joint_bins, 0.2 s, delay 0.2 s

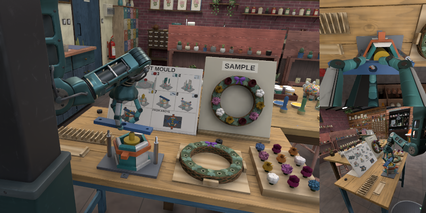R joints 42 -6 117 43 -109 99, 313 -110 160, 1 1 -100, -58 -82 -1, 43, tips 0 -28 150, 22 13 150, -31 18 153. Torso joints 821. Base. Camera -412 -325 520, 92 11 -37, 14 -99 4

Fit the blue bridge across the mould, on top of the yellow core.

130 130 122 127 127 124 48 128 127 128 130 129 129 126 129 129 128 128 128 128
